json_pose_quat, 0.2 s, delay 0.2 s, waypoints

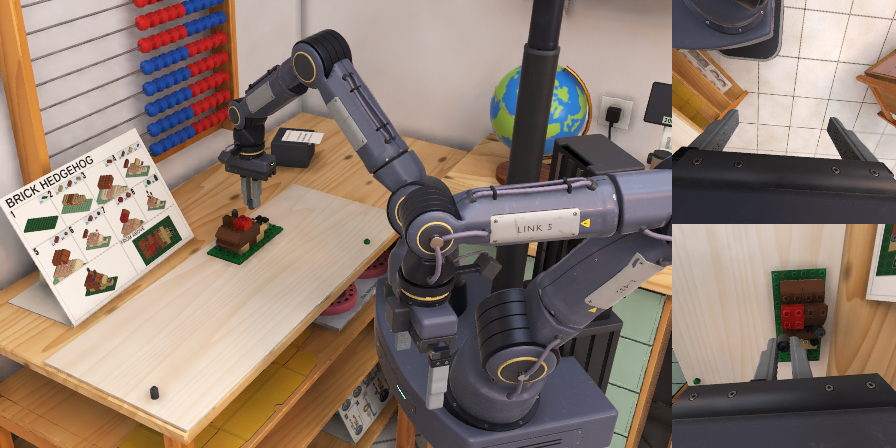R 318 -615 136, 0 0 -100, 75 -67 0, 14. L 241 269 338, 0 0 -100, 0 100 0, 110. Base. Camera 564 1016 1021, -23 -83 -50, -97 26 1
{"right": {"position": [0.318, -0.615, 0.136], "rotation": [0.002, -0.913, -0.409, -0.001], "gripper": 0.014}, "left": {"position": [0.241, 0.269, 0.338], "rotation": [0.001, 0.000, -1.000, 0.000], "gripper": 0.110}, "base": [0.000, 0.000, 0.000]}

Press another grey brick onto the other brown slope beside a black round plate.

{"right": {"position": [0.317, -0.625, 0.125], "rotation": [-0.001, -0.920, -0.392, 0.003], "gripper": 0.000}, "left": {"position": [0.241, 0.270, 0.337]}, "base": [0.000, 0.000, 0.001]}
